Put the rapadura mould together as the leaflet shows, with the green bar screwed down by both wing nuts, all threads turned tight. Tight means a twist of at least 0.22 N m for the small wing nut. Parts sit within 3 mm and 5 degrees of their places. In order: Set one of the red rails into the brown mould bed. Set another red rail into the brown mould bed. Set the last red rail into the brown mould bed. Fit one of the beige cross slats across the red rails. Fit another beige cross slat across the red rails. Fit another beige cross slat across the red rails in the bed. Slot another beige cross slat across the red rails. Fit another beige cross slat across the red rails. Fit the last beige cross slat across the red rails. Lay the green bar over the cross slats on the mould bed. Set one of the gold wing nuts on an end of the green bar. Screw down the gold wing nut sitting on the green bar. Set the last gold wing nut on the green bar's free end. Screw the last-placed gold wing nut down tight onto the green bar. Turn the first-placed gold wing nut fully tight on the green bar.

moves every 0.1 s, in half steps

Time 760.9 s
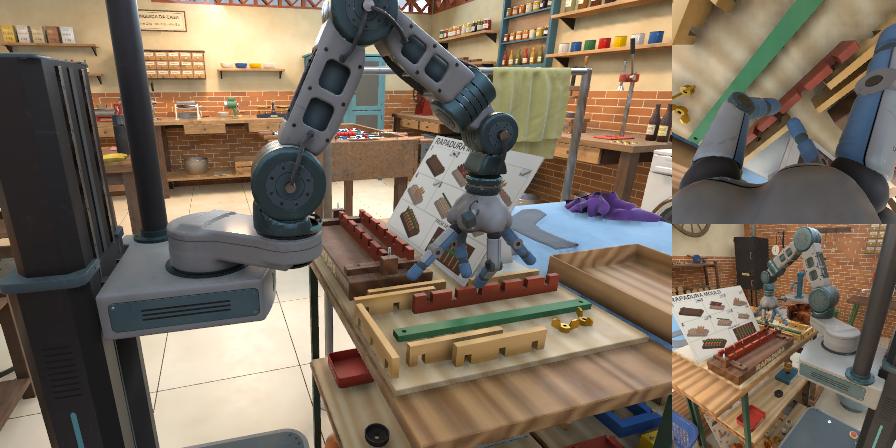C518 R564581426500600500473500596021t500480658i625500638m500520657r375500638e508472415

R501532502
R500538500
R500530500
R498516501
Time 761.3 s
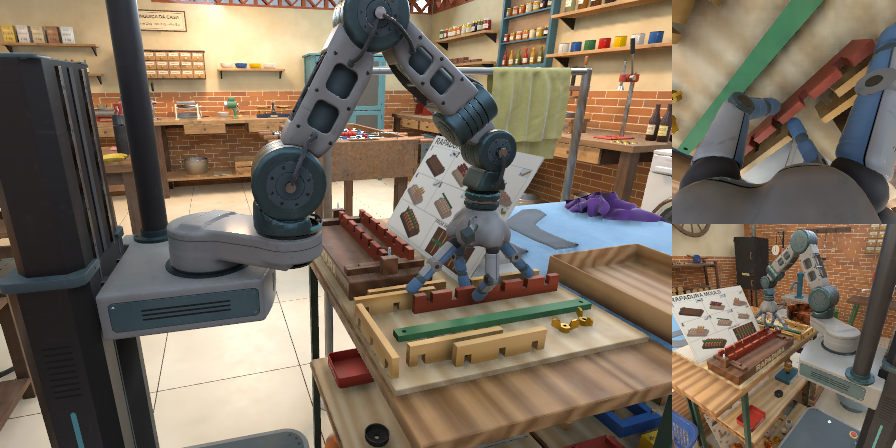C518 R564588426499600500473500596021t500480658i625500638m500520657r375500638e512474416

R500506500
Rr499500499
R500500500t500506500m500495500r501500500
hold
Rt500506500m500495500r501500501
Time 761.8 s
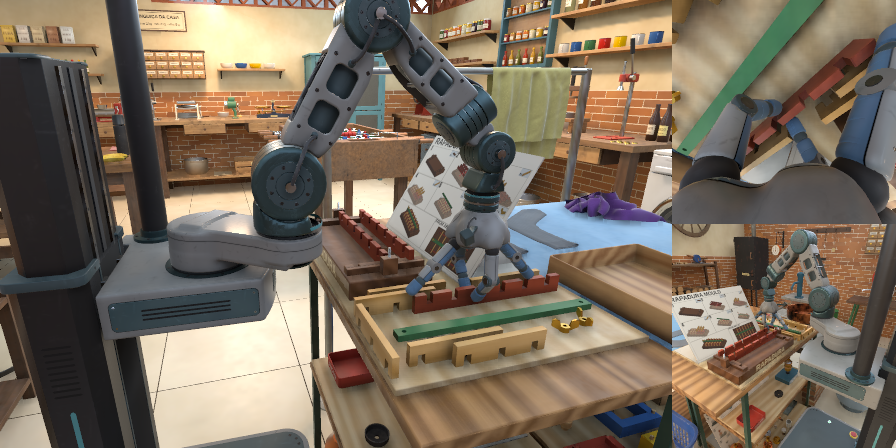C518 R564589426500600500473500596013t500484658i625500638m500517658r376500638e513474416

Rt500506500m500495500
Rt500501500m500495500
Rt500502499m500498499
Rt500511493i497500503m500485491r503500503
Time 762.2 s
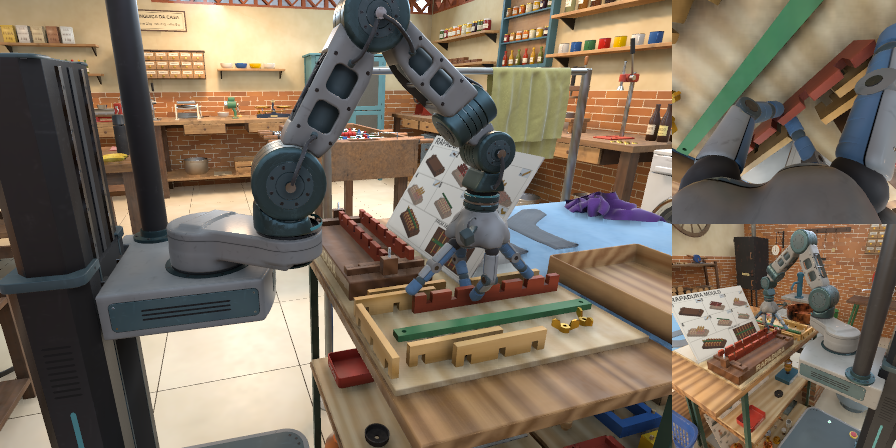C518 R564588426500600500473500596008t500486658i625500638m500514658r376500638e513474416

Rt500520488i494500506m500473482r506500505
R500498500t500525484i493500506m500466474r507500506
R500490500i493500506
R500480500t500523485i493500506r507500506
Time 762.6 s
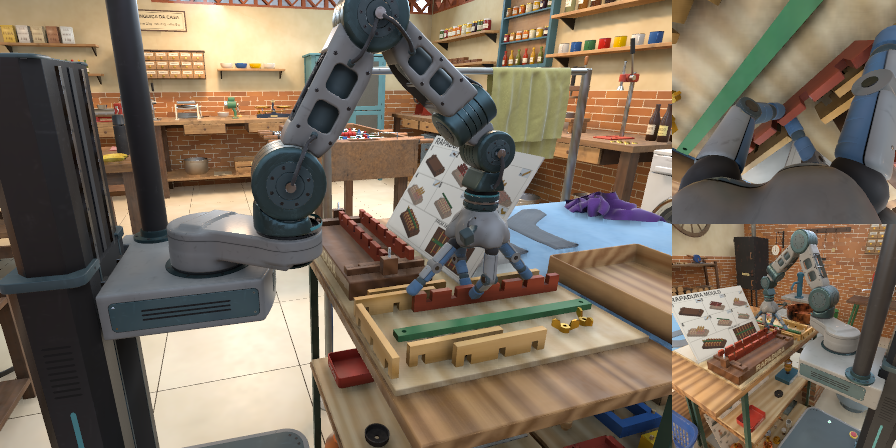C518 R564588426500600500473500596004t500489657i623500640m500512657r379500641e512474416

R500466500m500466474r507500505
R500460500i492500506r507500505
R500472500r507500505
R500490500
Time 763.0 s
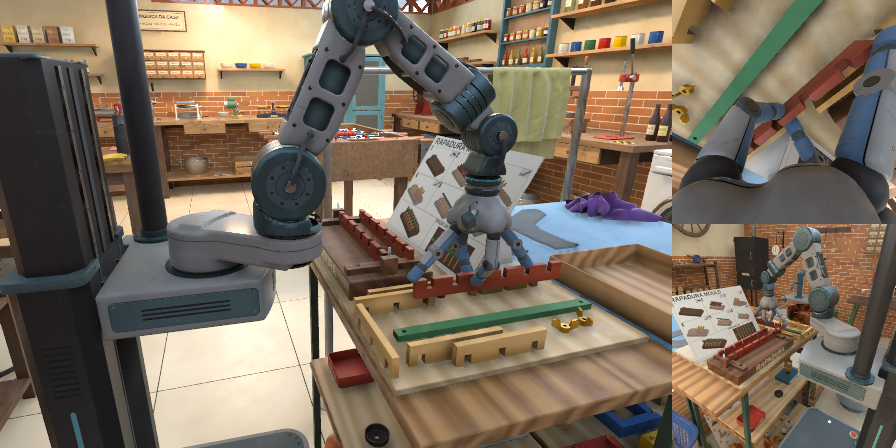C518 R564581426500600500473500596004t500489657i622500640m500512657r382500643e508472415

Ri493500505r507500505
hold
R500500500
R500506500
R500514500
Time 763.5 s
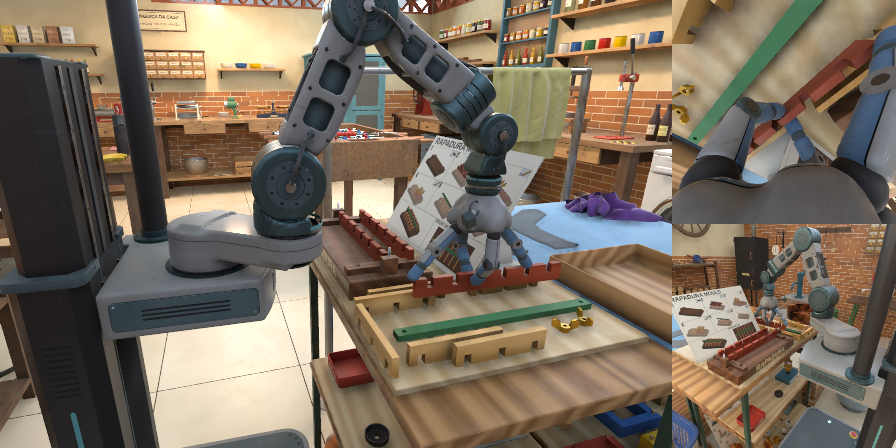C518 R564582426500600500473500596004t500489657i622500639m500512657r383500643e509472415

R500518500
R500518500
R500516500
R500516500
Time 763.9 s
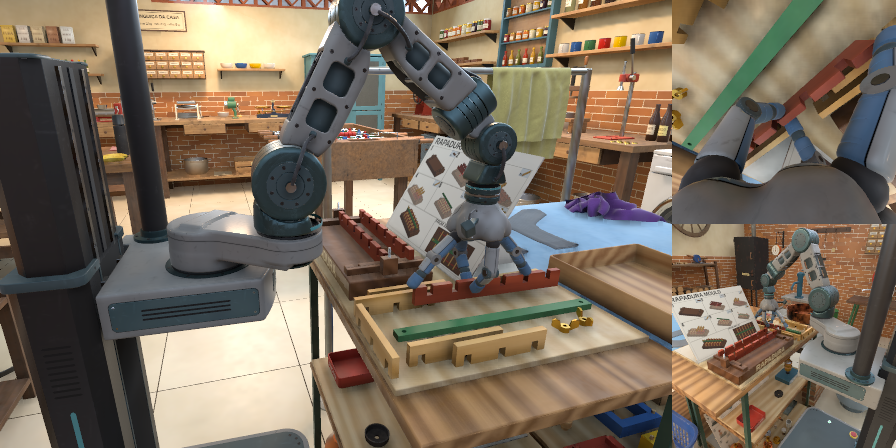C518 R564585426499600500473500596004t500489657i622500639m500512657r383500644e511473415

R500516500
R500516500
hold
hold
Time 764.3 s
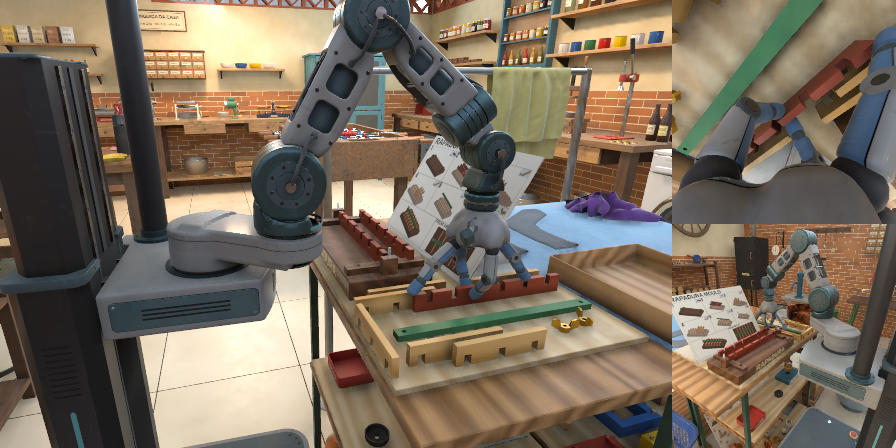C518 R564588426500600500473500596004t500489657i622500639m500512657r382500643e512474416

R500500500500500500500
hold
R497500499
R489500492
R478500484
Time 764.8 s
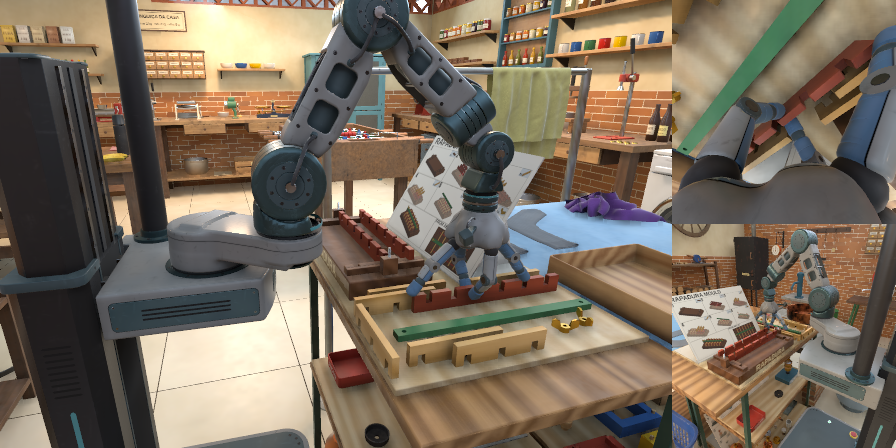C518 R563589425500600500473500596004t500489657i622500639m500512657r382500643e512474415

R470498477
R468500476
R472500480
R478500484t500517490i495500504m500473482r505500504
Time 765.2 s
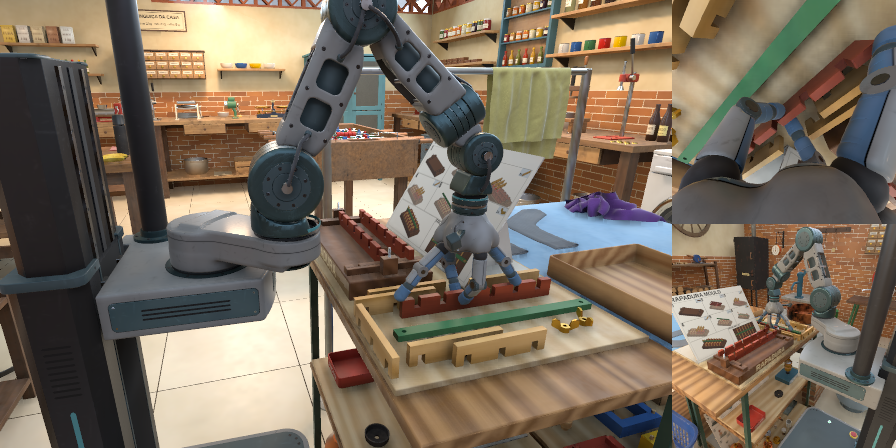C518 R557589421500600500473500596004t500489657i622500639m500512657r382500643e507472412

R487498491t500506497i498500501m500490495r502500501
Rt500499500i499500500m500501500r501500500
R500500500t500497500i500500501m500503500r501500500
Rt500495499i500500501m500505499
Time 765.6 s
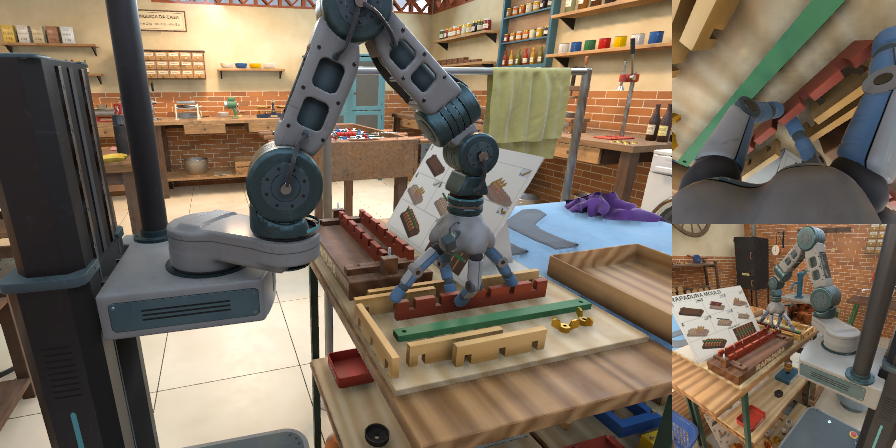C518 R555588420500600500473500596009t500487657i622500639m500515658r382500643e506471411

Rt500493499i501500499m500506499
Rt500494500i501500499m500504500r495500497
Rt500497501r494500496
R501498502i501500499
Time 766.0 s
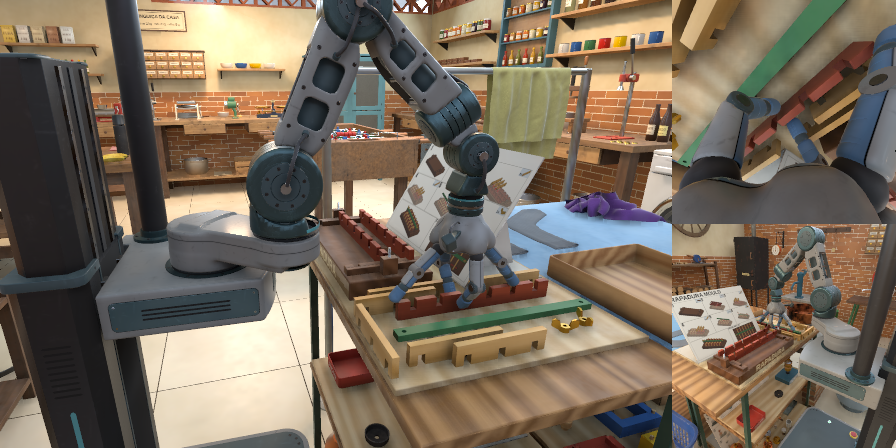C518 R555588420500600500473500596021t500480657i623500638m500520657r379500641e506471411

R505488502r496500496
R513480503
R527482509r499500499
R541492515
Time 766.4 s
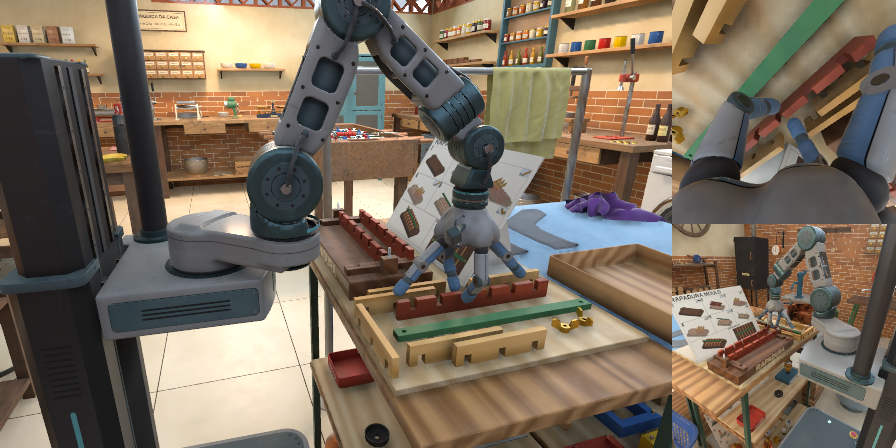C518 R558585420500600500473500596021t500480658i624500638m500520657r375500637e506471412

R541498515
R531500509
R516500505
hold
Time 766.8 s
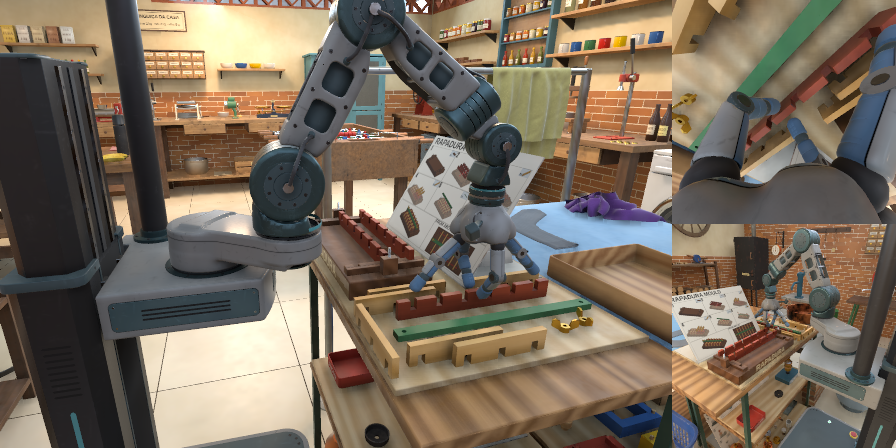C518 R565585423500600500473500596021t500480658i624500638m500520657r376500638e511473414

hold
hold
R500508500
R500514500
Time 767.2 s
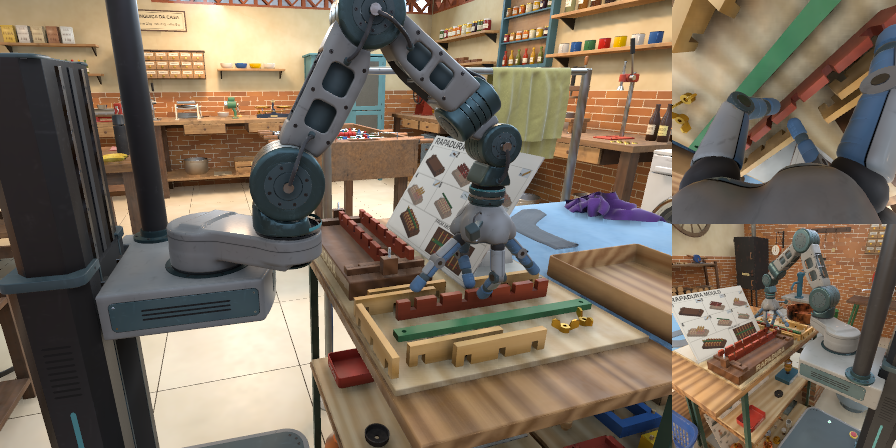C518 R565586423500600500473500596021t500480658i624500638m500520657r376500638e511473414

R502516499
R500514500t500505500m500495500
R500508500
Rt500505500m500495500
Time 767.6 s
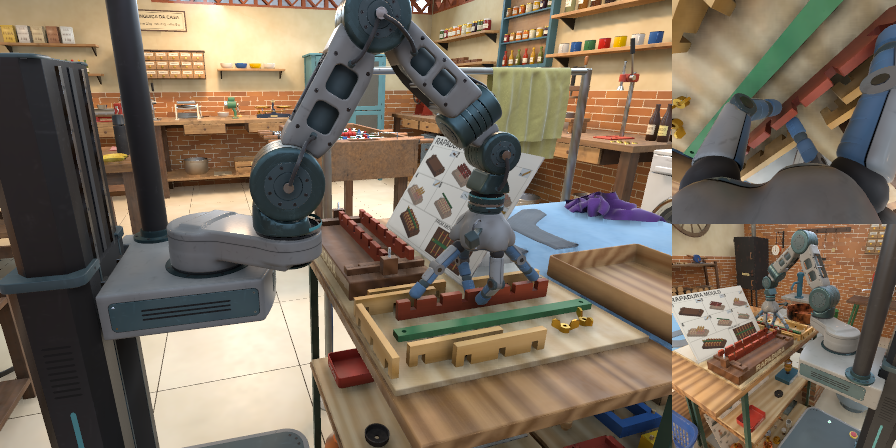C518 R565589423500600500473500596014t500483658i624500638m500517657r376500638e513474414

Rt500505500m500495500
Rt500505500m500495500
Rt500501500m500497500
Rt500506496i499500501m500490494r503500502
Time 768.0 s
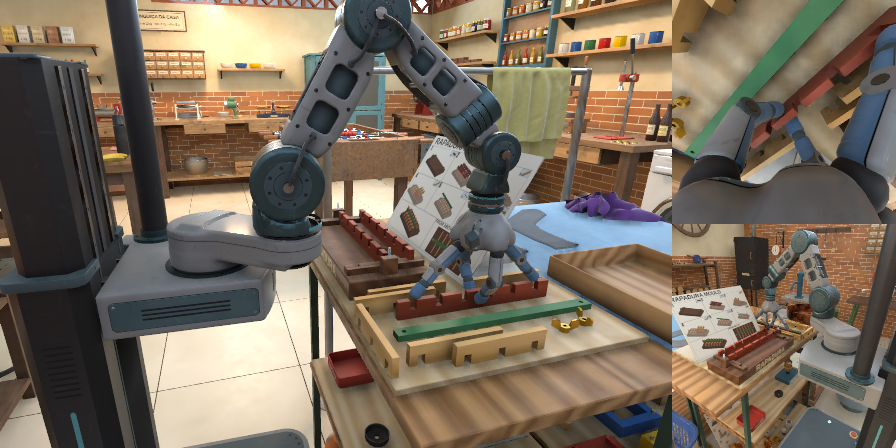C518 R565588423500600500473500596008t500487658i624500638m500514658r376500638e513474414

Rt500513492i497500503m500480488r507500506
R499498498t500518488i494500505m500474482
R495486487502496499500t500517489i493500505m500475483r507500505
R488468472502488499500t500517490i493500505r507500505
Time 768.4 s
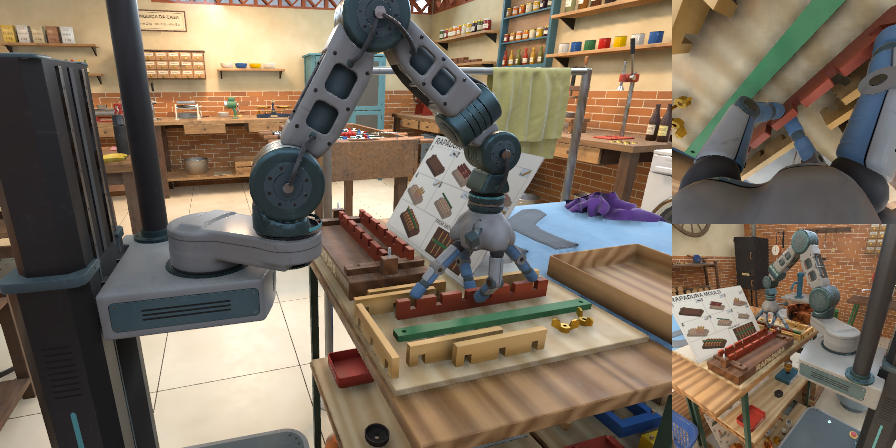C518 R565588422500600500472500596005t500488657i623500639m500512657r378500640e512474413

R481446454504482498500m500475483
R473430442504476498500i493500506
R459422442504466498500
R445422454503458501500
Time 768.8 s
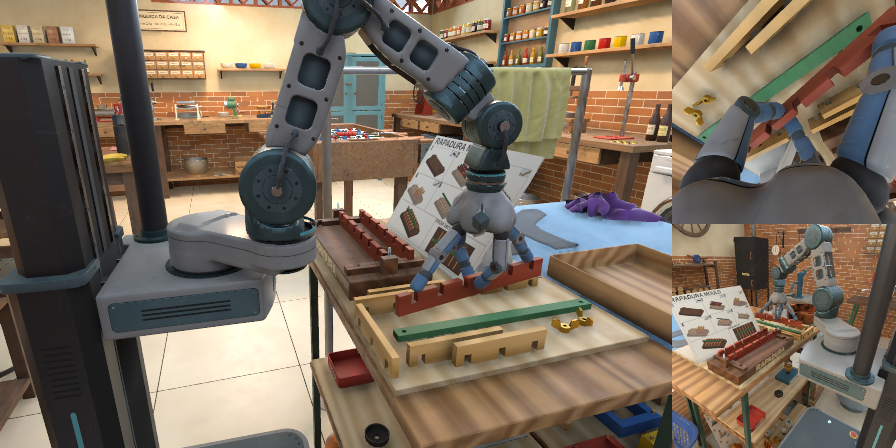C518 R559574411502600503454498589005t500488657i622500640m500512657r379500640e498468405

R429430480503452505500
R417440509500448509500
R413458535499448512500
R411474554499450516500
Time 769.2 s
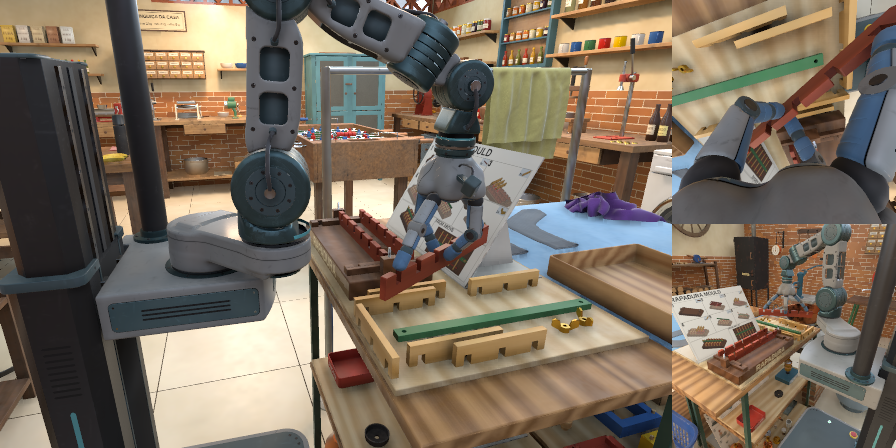C518 R542561411497600503426495567005t500488657i622500640m500512657r379500640e480465402

R414488568499452516500
R417496576499452516500
R423500582500454513500
R427504586501454511500
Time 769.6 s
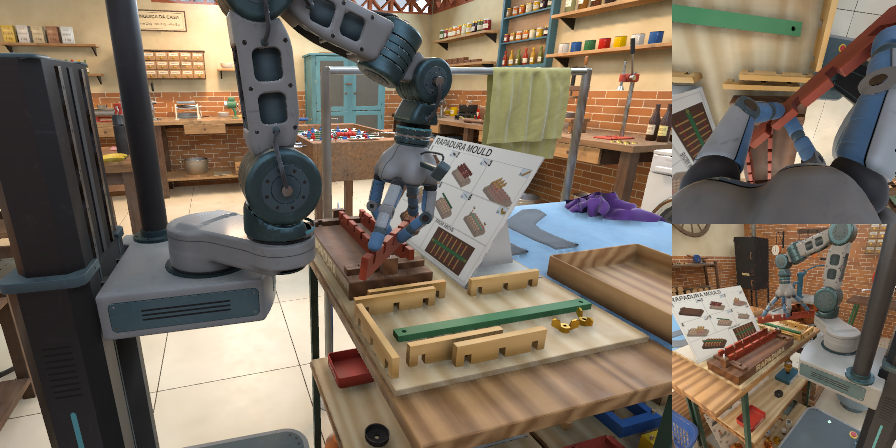C518 R525560427487599499408488537005t500488657i622500640m500512657r379500640e473466402

R432510591501456506500
R435516593500456504500
R444520598499456503500e534498523
R450524601500458500500e545496536
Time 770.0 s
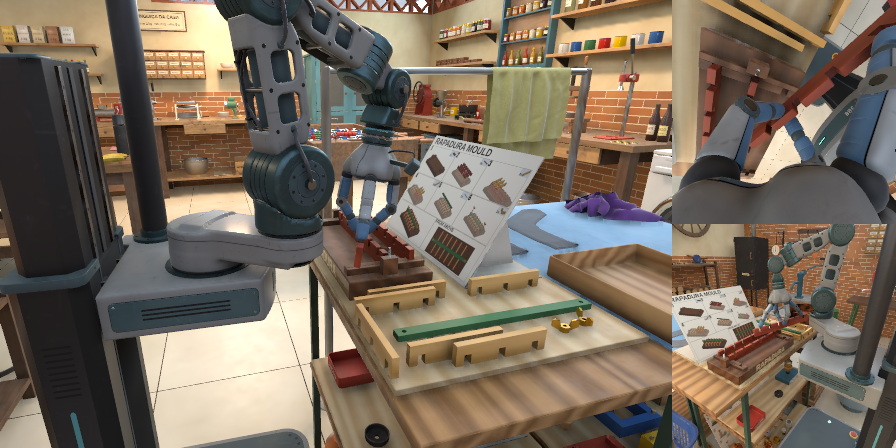C518 R512563446485599494401486506005t500488657i622500640m500512657r379500640e475466405

R457530600501460497500
R462532602501460493500
R463528599504468489500
R465522590509478487500
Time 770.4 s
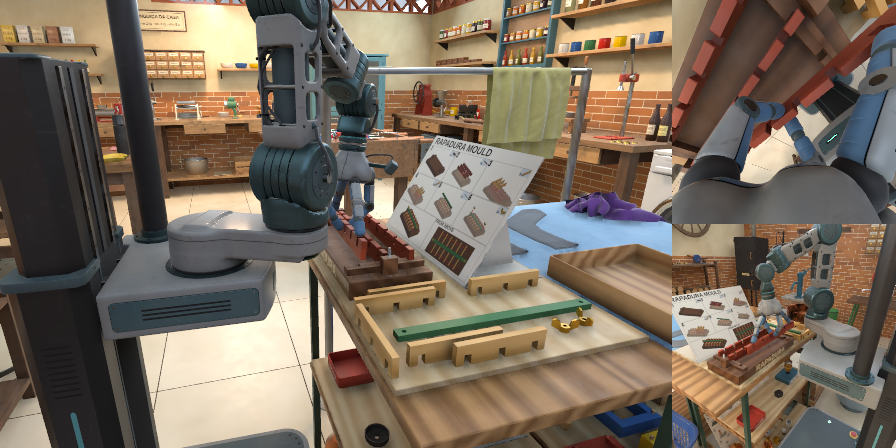C518 R504569467492599490403490479005t500488657i622500640m500512657r379500640e483465418

R469514567511488486500
R478508545512494487500
R489502523
hold
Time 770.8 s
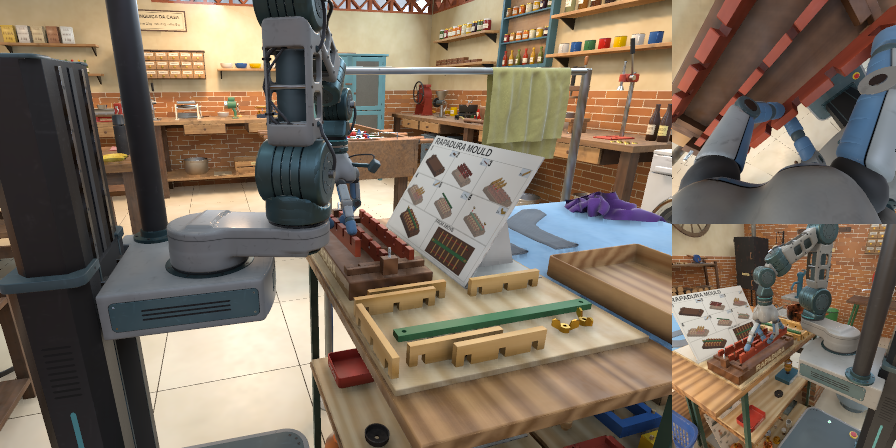C518 R499571478501600496404500472005t500488657i622500640m500512657r379500640e483465423

R501500502t500516491m500474482r507500505
hold
hold
R500508500r508500506
R500516500
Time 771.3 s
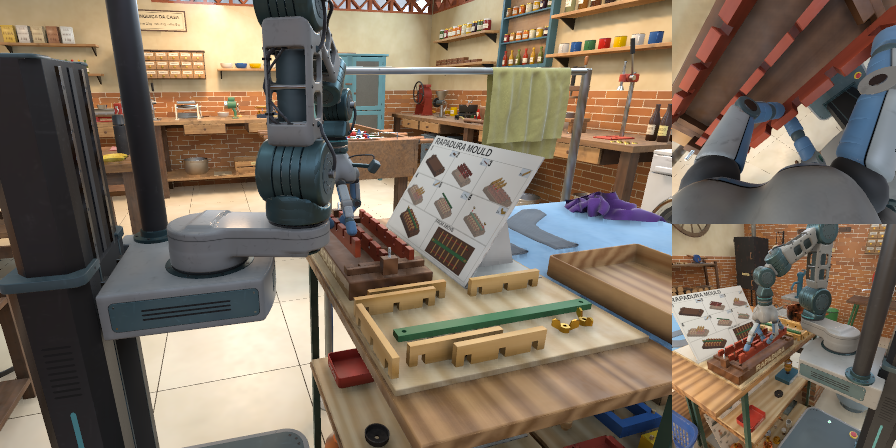C518 R500572478501600497404500473005t500488657i622500640m500512657r379500640e484465423

R500516500
R500514500
R498510501502500499500
R499508503
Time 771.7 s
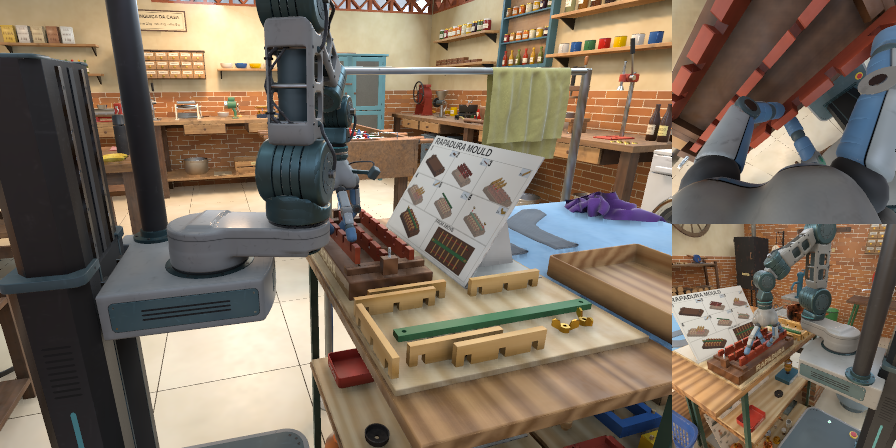C518 R499575479501600497404500472005t500488657i622500640m500512657r379500640e484465426

R499504503
R499504503
R499506503
R500508500503500501500
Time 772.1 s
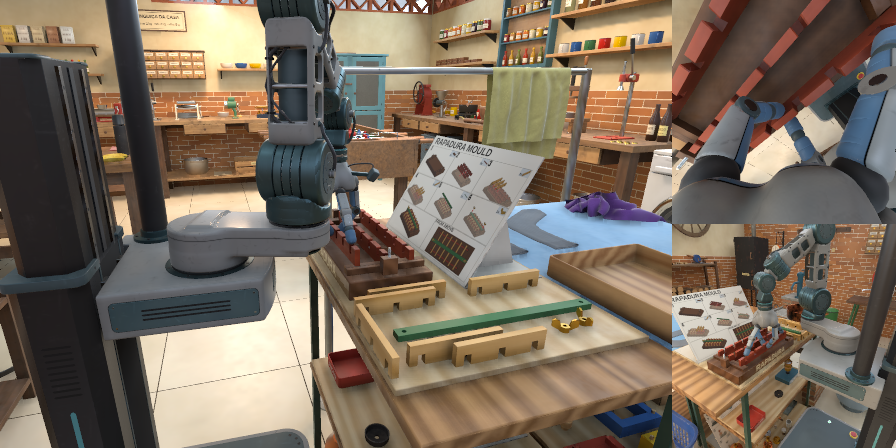C518 R499576479501600497404500472005t500488657i622500640m500512657r379500640e484465427

R500510500504500503500e506504495
R501510497505500502500e505506493
R501508497e503504496
R500506500500500500500e501500502
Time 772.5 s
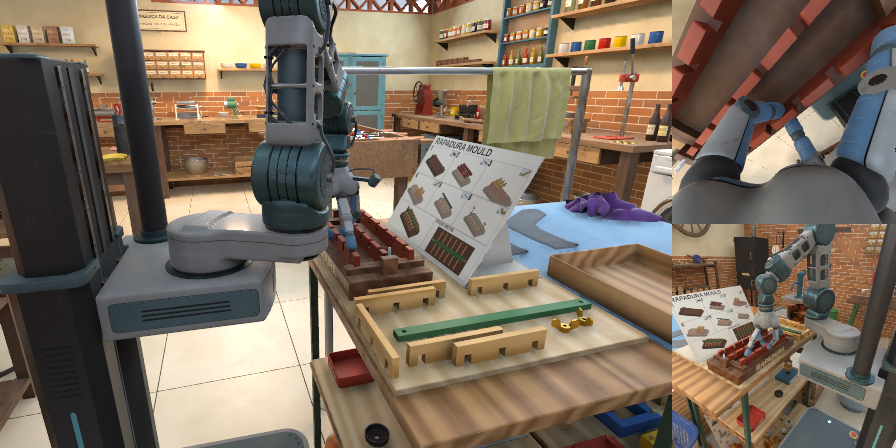C518 R499578479500600500404500472005t500488657i622500640m500512657r379500640e485466426

R500502500e501502502
hold
hold
hold
Rt500512493i495500504m500479487r504500504
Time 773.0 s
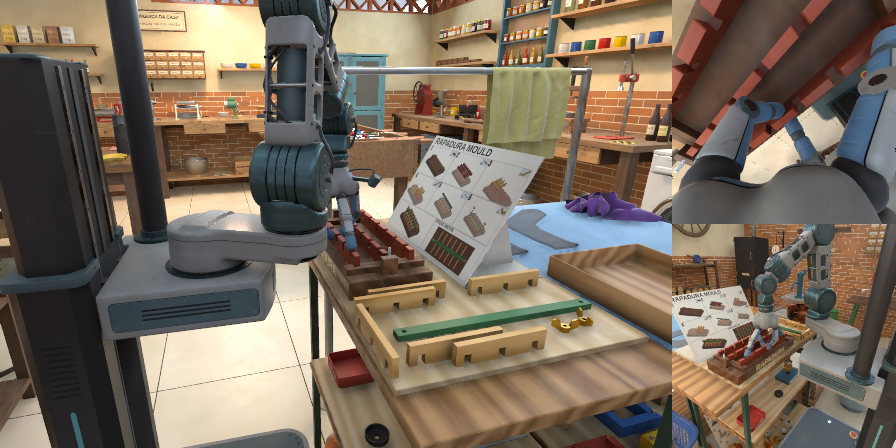C518 R499578479500600500404500472005t500488657i622500640m500512657r379500640e485466426

Rt500504498i498500501m500493496r502500501
Rt500499500i500500501m500501500r501500500
Rt500497500m500503500r501500500
Rt500495500i499500501m500505500
Rt500494500i501500499m500506500r501500501
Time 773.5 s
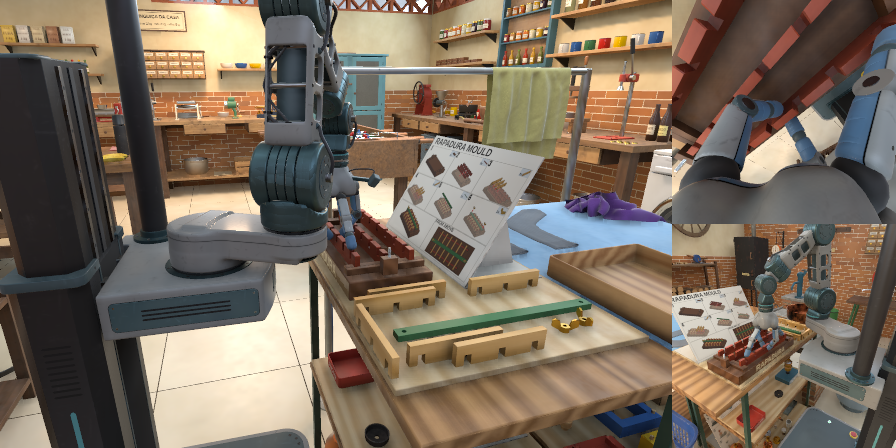C518 R499578479500600501404500472012t500484657i623500639m500515657r380500640e485466426

Rr496500498
Ri502500498r497500499
R499500498m500501500r500500501
R501482497i502500498r499500499
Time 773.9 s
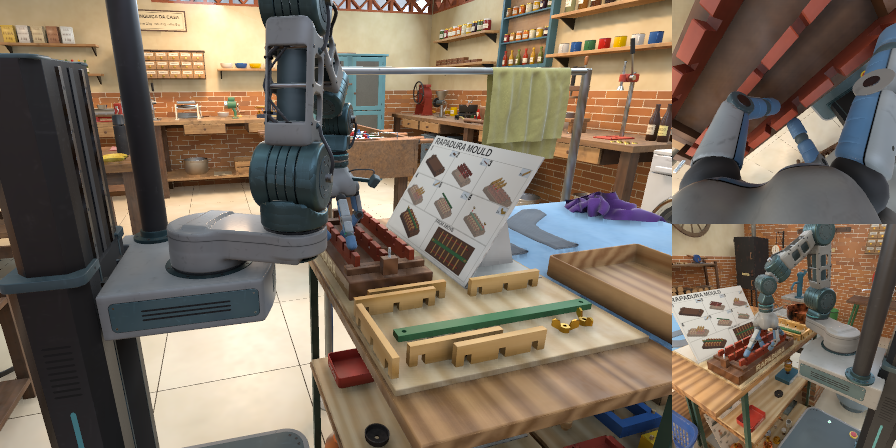C518 R499579479500600500404500472021t500480657i625500637m500520657r376500639e485466426

R503462492500504500500i499500500r498500498
R514454466499516498500i499500501r499500499
R525456438501528497500
R533468414501540497500
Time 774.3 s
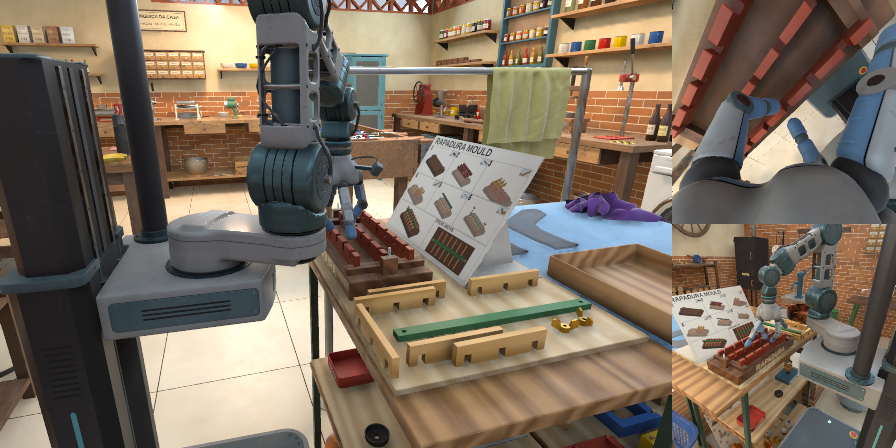C518 R502570472501600501401501483021t500480657i624500638m500520657r376500638e482465414

R536480403501546497500
R539490400502546495500
R541494399502546495500e458498434
R541498399503548496500e456496448
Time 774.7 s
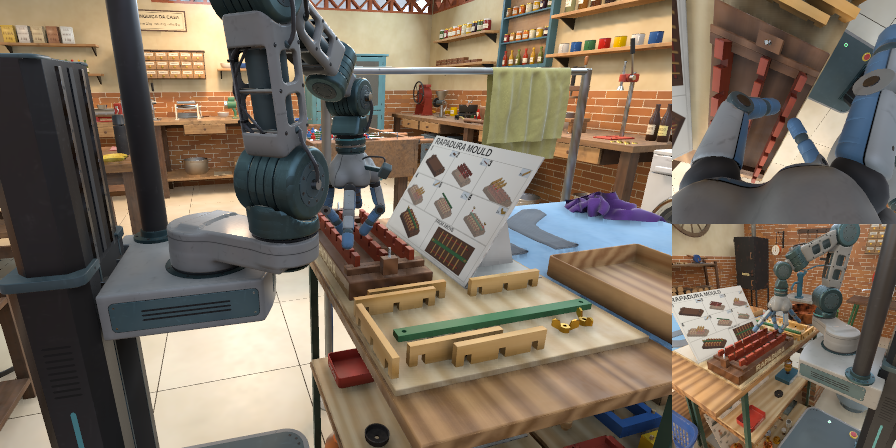C518 R510567451505600502402504517021t500480657i624500638m500520657r376500638e473466397

R539500400503548496500e457498459
R538506398503548496500e459500467
R539508400503548496500
R539512400503546496500
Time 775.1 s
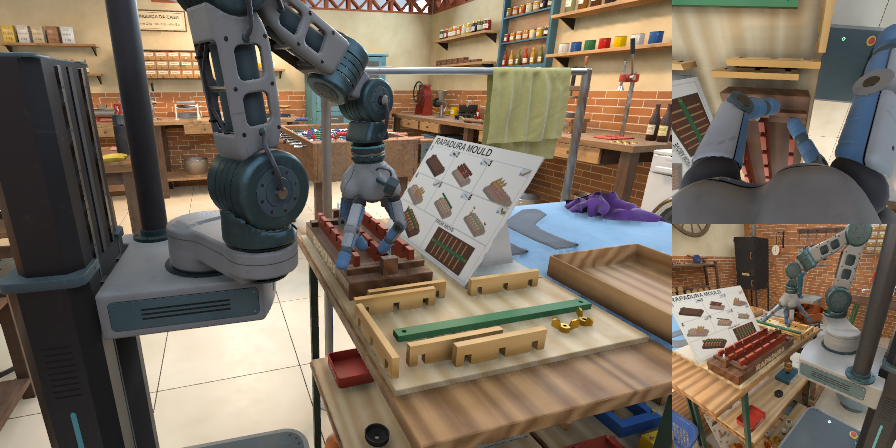C518 R518568429507600503414505551021t500480657i624500638m500520657r376500638e464465390

R540516401504546496500e483500488
R539522400504546496500e496502488
R537526401505546497500
R540528406507546496500
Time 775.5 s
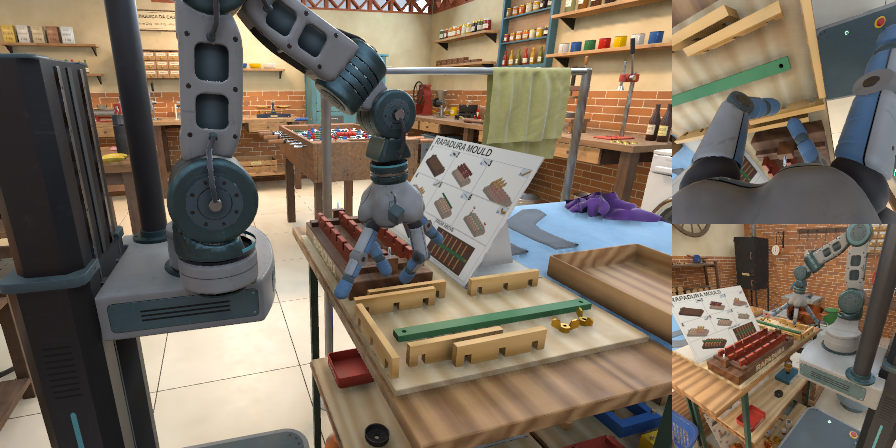C518 R526572407510599503436504577021t500480657i624500638m500520657r376500638e464466388

R540532406506546495500
R533532407504542496500
R532530417505538497500
R526524437505530497500
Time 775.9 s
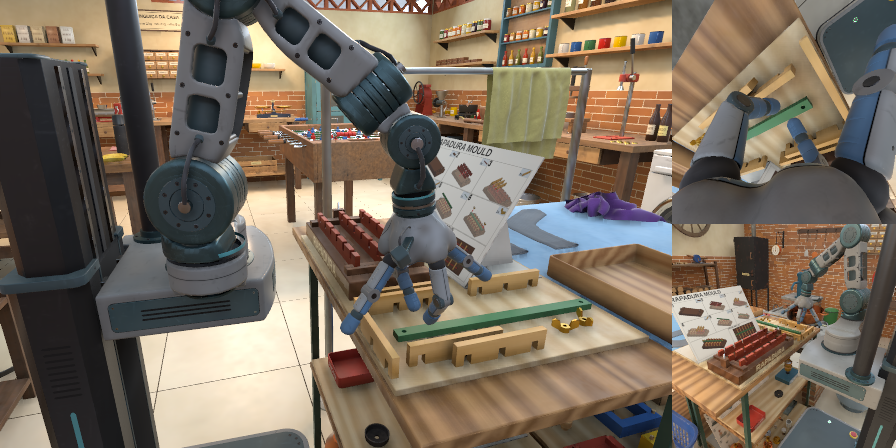C518 R534579388513599505463501593021t500480657i624500638m500520657r376500638e470467385

R516516456503522496500
R507508478
R504502494
R502500499498500501500
